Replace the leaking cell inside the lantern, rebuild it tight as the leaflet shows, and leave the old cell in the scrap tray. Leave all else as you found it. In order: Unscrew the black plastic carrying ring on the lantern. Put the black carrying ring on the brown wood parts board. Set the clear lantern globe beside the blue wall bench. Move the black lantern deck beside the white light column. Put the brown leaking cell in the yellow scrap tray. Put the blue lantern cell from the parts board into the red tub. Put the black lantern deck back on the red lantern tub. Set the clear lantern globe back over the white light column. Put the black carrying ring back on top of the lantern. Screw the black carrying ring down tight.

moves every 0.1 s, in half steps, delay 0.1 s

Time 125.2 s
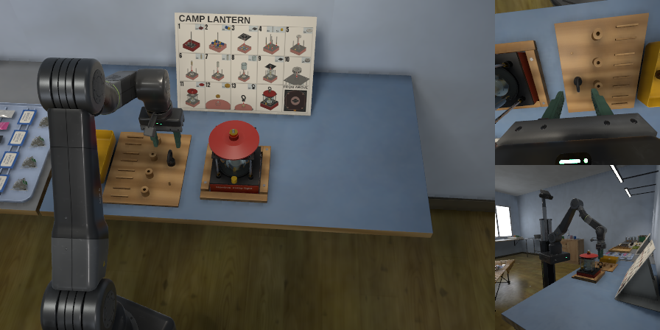C554 R435801490500600500400500508052e416679425

R500546498500502500500
R501556498
R501554498
R501548498
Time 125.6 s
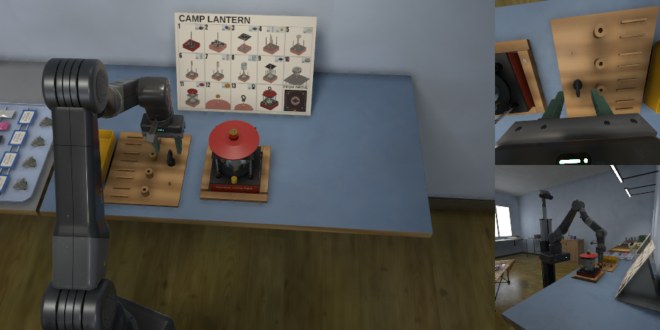C554 R435808490500600499400500509052e416683430

R500542498
R500524498
hold
hold
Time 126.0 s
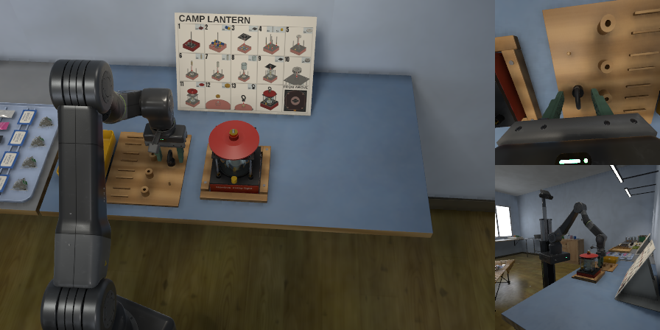C554 R435818490500600499400500509052e416688434

R501498498500500500460
R501498498500500500460
R500498498500500500460
hold
hold
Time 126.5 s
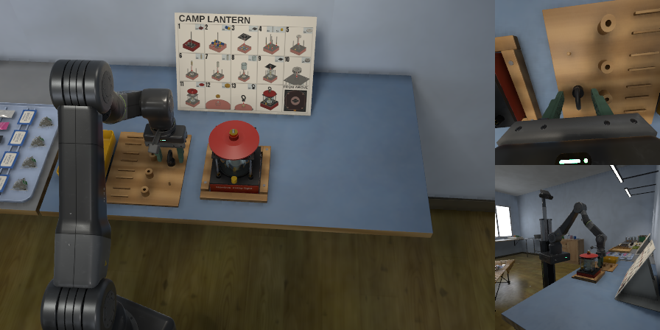C554 R435818490500600499400500509047e416688434

R501498498502500501464
hold
R501498498500500500500
hold
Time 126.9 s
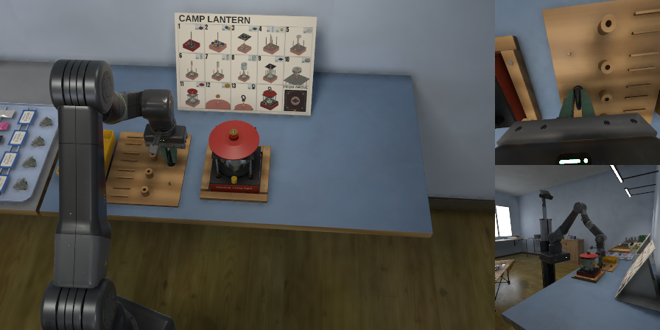C554 R436818490500600500400500509011e416688434

hold
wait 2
R500478498
R500456498
R503436497
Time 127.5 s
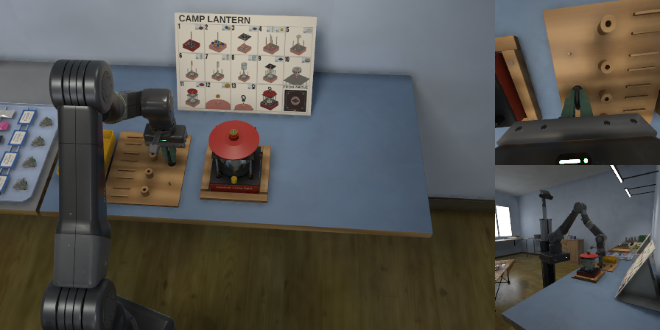C554 R436817490500600500400500509007e416687433

R509426496
R514410497
R516398496
R519392495
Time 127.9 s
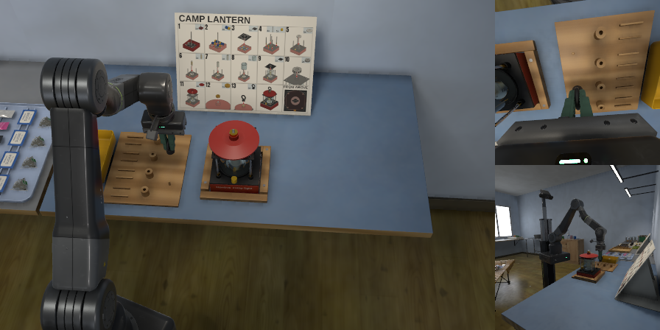C554 R437801490500600500400500509007e417679425

R523394494
R533398492
R545406491
R567422487
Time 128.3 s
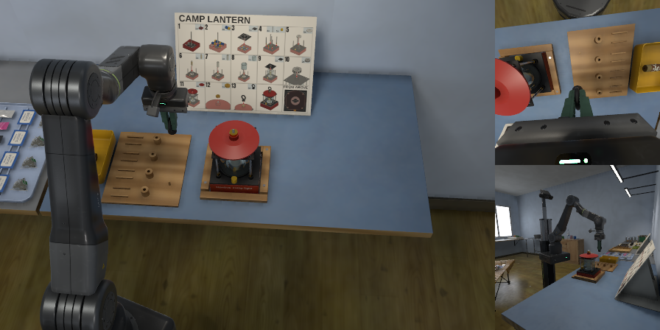C554 R442778489500600500400500509007e418670414

R585442485
R596464482500502500500
R602484480
R604496480
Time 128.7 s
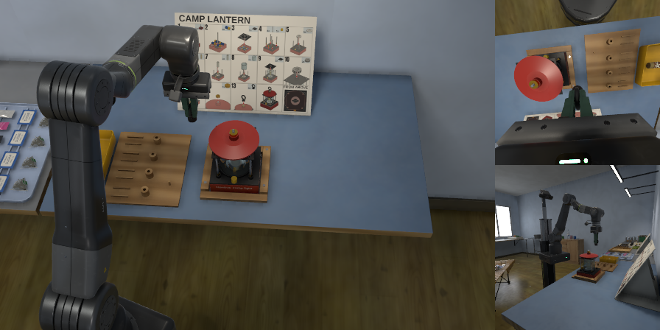C554 R459765486499600500400499509007e425668409

R600500481
R578500484
R555500488
R527498493
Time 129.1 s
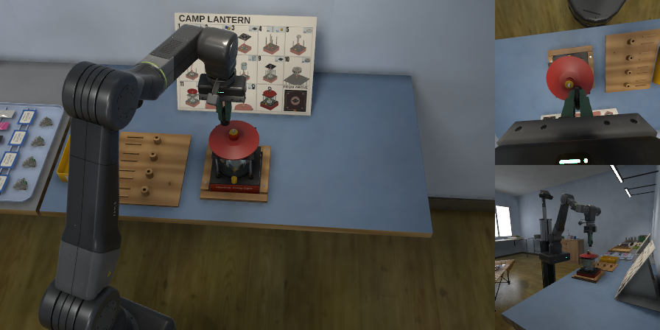C554 R480765482499600500400499510007e434670410

hold
hold
hold
hold
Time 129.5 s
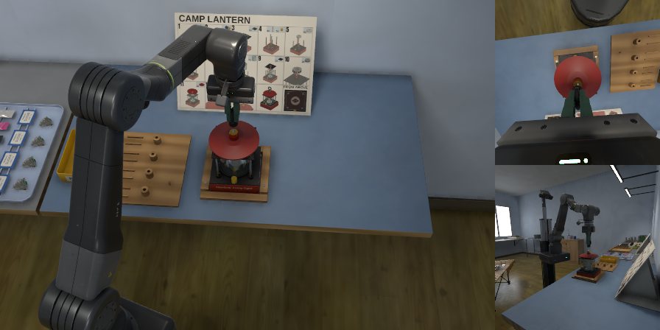C554 R483765482500600500400500509007e436671410

hold
R498498499
hold
R498498499
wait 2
R500514498
R499526496
R500528498
